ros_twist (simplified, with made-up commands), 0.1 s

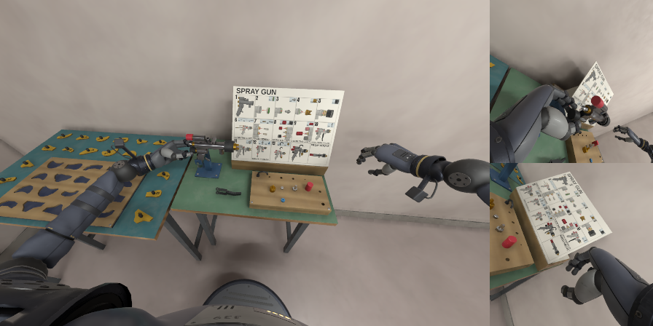R 545 -361 973, 41 1 -91, 72 61 34, 30, tips 15 24 125, 24 69 126, 6 69 125, -10 40 66, -22 39 59. L 528 252 990, 3 -100 1, -100 -3 6, 23, tips 16 -28 124, 24 -67 126, 7 -66 125, -10 -40 61, -21 -40 55. Base. Camera 127 10 1394, 67 8 -74, 12 -99 0

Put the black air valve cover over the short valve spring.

right_twist: {linear: {x: 0.000, y: 0.000, z: 0.000}, angular: {x: 0.00, y: 0.00, z: 0.00}}
right_gripper: {position: 0.030}
right_thumb: {thumb_x: 0.000, thumb_y: 0.000, thumb_z: 0.000}
right_index: {index_x: 0.000, index_y: 0.000, index_z: 0.000}
right_middle: {middle_x: 0.000, middle_y: 0.000, middle_z: 0.000}
right_ring: {ring_x: 0.000, ring_y: 0.000, ring_z: 0.000}
right_little: {little_x: 0.000, little_y: 0.000, little_z: 0.000}
left_twist: {linear: {x: 0.000, y: 0.000, z: 0.000}, angular: {x: -0.08, y: 1.91, z: -0.03}}
left_gripper: {position: 0.017}
left_thumb: {thumb_x: 0.000, thumb_y: 0.000, thumb_z: 0.000}
left_index: {index_x: 0.000, index_y: 0.000, index_z: 0.000}
left_middle: {middle_x: 0.000, middle_y: -0.015, middle_z: 0.001}
left_ring: {ring_x: 0.000, ring_y: 0.000, ring_z: 0.000}
left_little: {little_x: 0.000, little_y: 0.000, little_z: 0.000}
cmd_vel: {linear: {x: 0.001, y: 0.000}, angular: {z: -0.01}}
